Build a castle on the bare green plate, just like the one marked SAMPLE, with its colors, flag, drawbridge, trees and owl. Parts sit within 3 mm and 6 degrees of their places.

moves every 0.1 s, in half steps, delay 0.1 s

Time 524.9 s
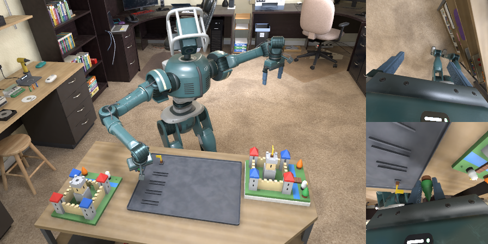C535 R429735489477586545410499456027e399677525 L614678592500600500415500447110e623655660

R420512458498430500500
R423512475500432500500
R429512489500432502500
R434512504500432502500
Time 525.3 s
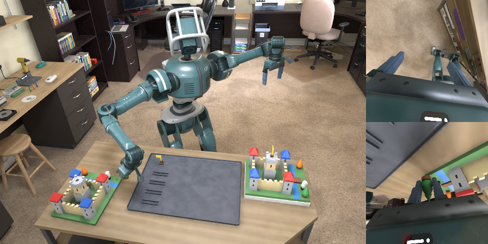C535 R412737482458586529442499419027e397677527 L614678592500600500415500447110e623655660

R442510517500432500500
R450510529500438500500
R459514535500448500500e458468559
R474522530500464500500
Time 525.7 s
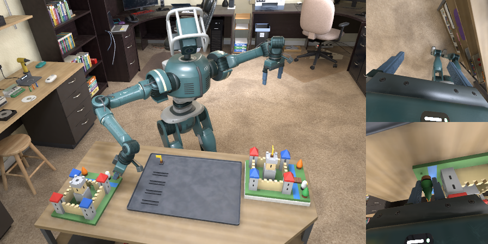C535 R401739486449586507486499401027e388670538 L614678592500600500416500447110e623655660

R488528518500480498500
R497522507
hold
hold
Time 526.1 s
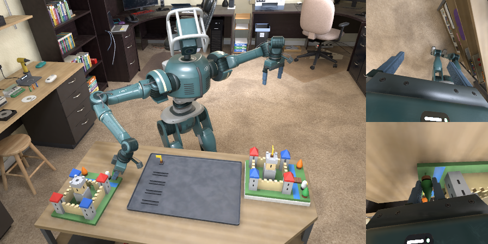C535 R398744490449586500499500400027e384667544 L614678592500600500416500446110e623656659

hold
R500502498
R500506498500498500500
R500510498
R500512498
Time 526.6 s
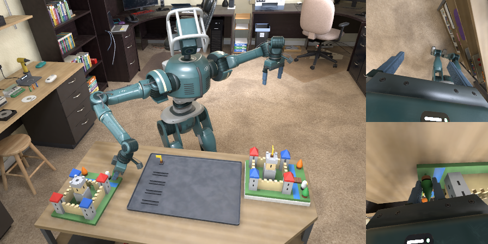C535 R398745489449586500500500400027e385667543 L614678592500600500415500447110e623656659

R500512498
R500510500
R500512500498500500500
R500512500
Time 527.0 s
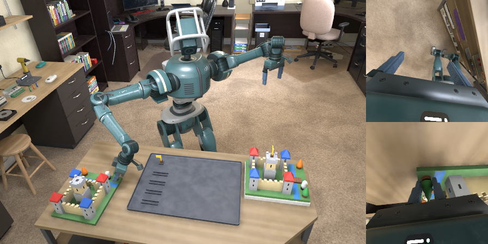C535 R398747489449586500500500400027e385668543 L614678592500600500415500447110e623656659

hold
hold
hold
R500502500
hold
hold
hold
R500500500
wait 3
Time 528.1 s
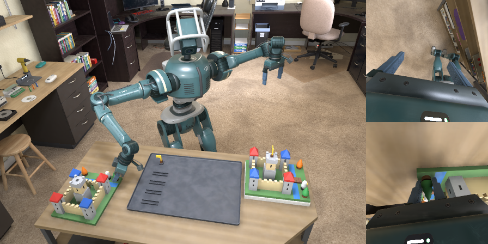C535 R398747489449586499500499400027e385668543 L614678592500600500416500447110e623656659

R500500500500500500510
hold
hold
hold
R500496500
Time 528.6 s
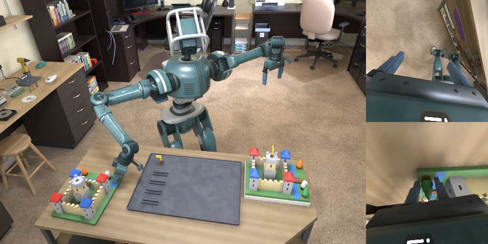C535 R398747489449586499500499400037e385668543 L614678592500600500416500447110e623656659

R500472500
R500444500
R502422500
R507418505500500498500
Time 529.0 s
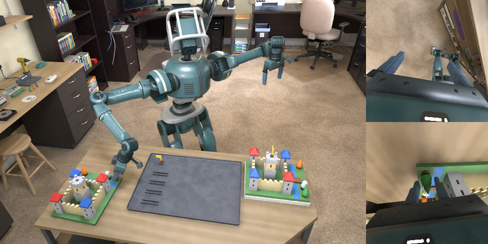C535 R398742489449586499500499400037e384667544 L614678592500600500415500447110e623656659

R533442519501504494500
R561474532501508492489
R586496543500510490500
R597504549500510488500
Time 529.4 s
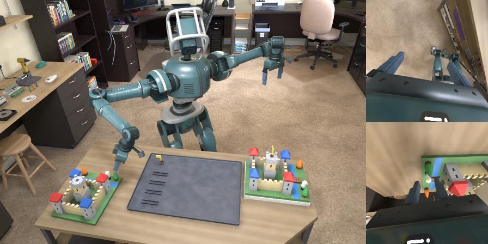C535 R405730493452588501497499400032e383665547 L614678592500600500416500447110e623656659

R602508552500512488500
R604510554498512487500
R604510554499512485500
R604508554499512485500
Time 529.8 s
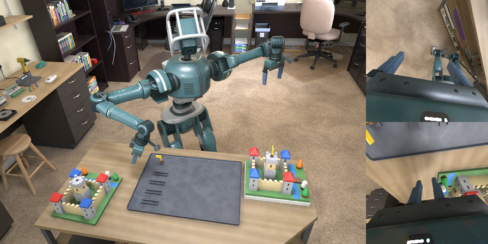C535 R426731503461592503489499401026e386668541 L614678592500600500416500447110e623656659

R602508552499512485500
R597508549498510487500
R574514537500508490500
R547520523499506494500
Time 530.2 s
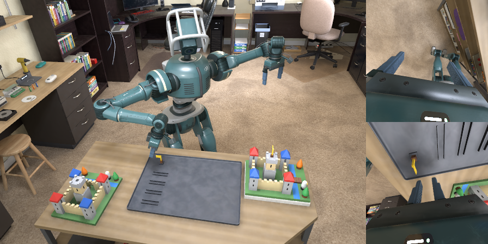C535 R447733514470595504481498402026e392674532 L614678592500600500415500447110e623656659

R522516512
hold
hold
hold
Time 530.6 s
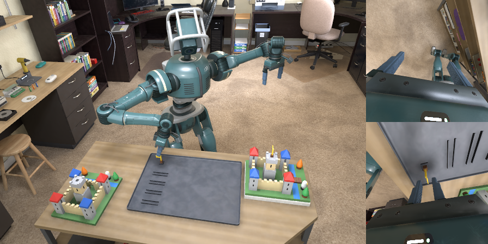C535 R454735518473596505478499402026e396677529 L614678592500600500415500447110e623656659

hold
hold
R498500498
hold
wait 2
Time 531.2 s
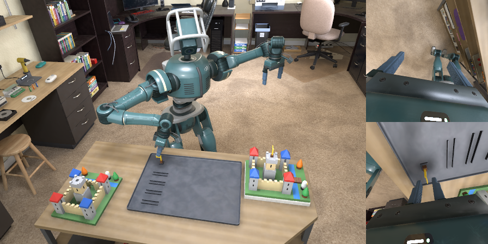C535 R453735517473596505478499402026e395677529 L614678592500600500415500447110e623656659

R504524501
R506546501
R504556501500500498500e509508494
R502552500500500498495
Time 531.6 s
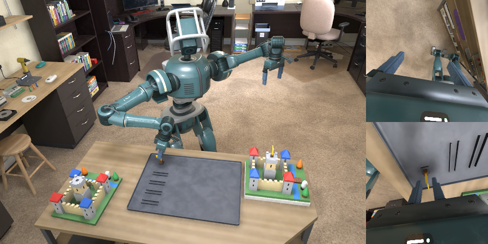C535 R454742518473596505478499402026e396678528 L614678592500600500416500447110e623656659

R500538498
R500524500500500500475
hold
hold
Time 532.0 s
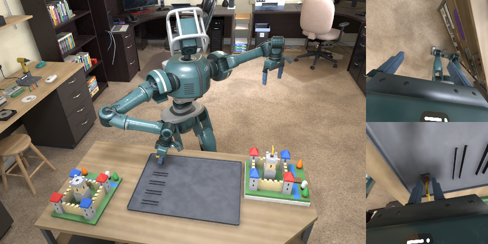C535 R454749518473596505478499402021e397679527 L614678592500600500415500447110e623656659

R500500500
hold
hold
R500496500
R494474497
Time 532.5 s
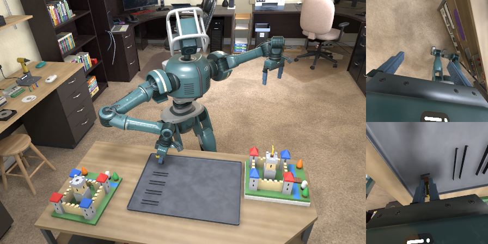C535 R454749518474596505478499402011e397680527 L614678592500600500416500447110e623656659

R486450489
R462444466
R435448445
R414450429500502500500
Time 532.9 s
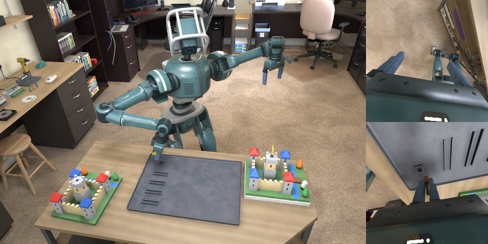C535 R449739513474596505478499402011e394676530 L614678592500600500416500447110e623656659

R405448423500502500500
R401444422
R401442422
R400442424500502500500
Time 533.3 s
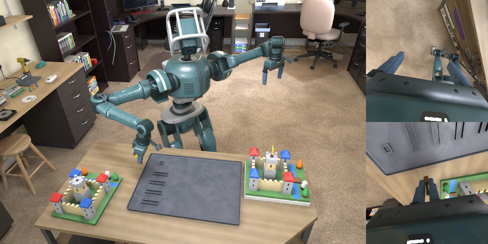C535 R429728497474596506477499403011e387669540 L614678592500600500415500447110e623656659

R400442426
R397440430e498504502
R397442432498500502500
R395450431
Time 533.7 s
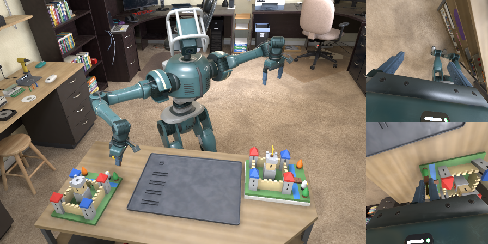C535 R407715481474596506476500403011e385667543 L614678592500600500416500447110e623656659

R391460430
R385468429498502502500
R384476433
R395488443
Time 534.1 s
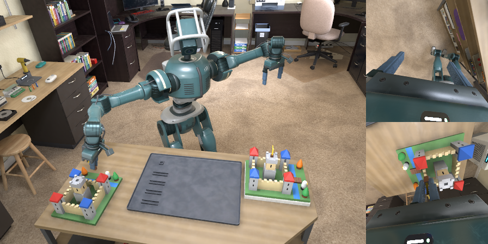C535 R383707467475597506474499403011e388669538 L614678592500600500416500447110e623656659

R412502457
R446520473499500504500
R476532487
R493526495
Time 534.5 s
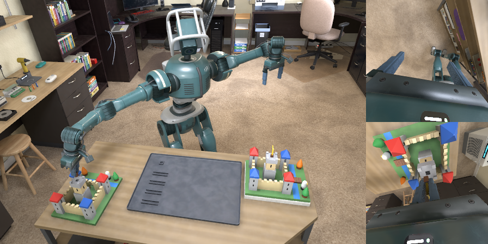C535 R368708460474596506474499403011e395672529 L614678592500600500415500447110e623656659

hold
hold
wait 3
R502500498
hold
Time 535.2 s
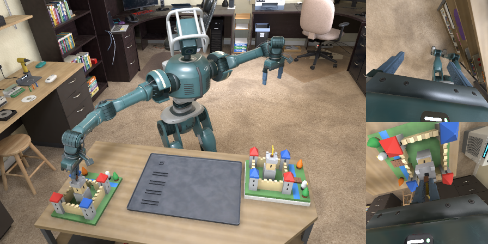C535 R367711460473596506474499403011e395672529 L614678592500600500416500447110e623656659

hold
hold
R502502498500502500500
R505506497
R505510497500502502500
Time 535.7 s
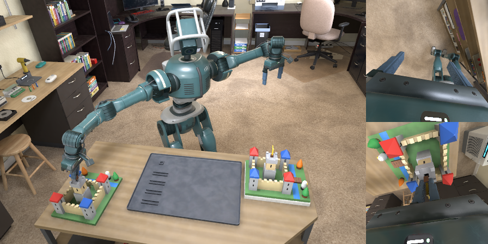C535 R368711459473596506473499404011e395672528 L614678592500600500415500447110e623656659

R500512498
R498512500
R500510500
R500516500
